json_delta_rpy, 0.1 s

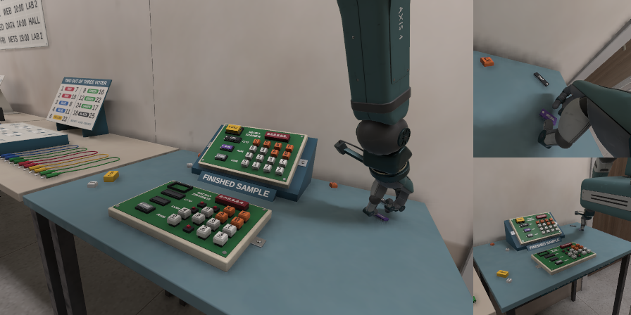R 650 -290 8, 9 11 -99, 78 -63 0, 16, tips 17 25 106, 17 69 108, 6 44 74. Base. Camera 63 -249 272, 82 50 -29, 53 -85 5

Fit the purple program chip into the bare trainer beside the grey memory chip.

{"arm": {"position": {"x": 0.2, "y": 0.2, "z": -2.4}}}
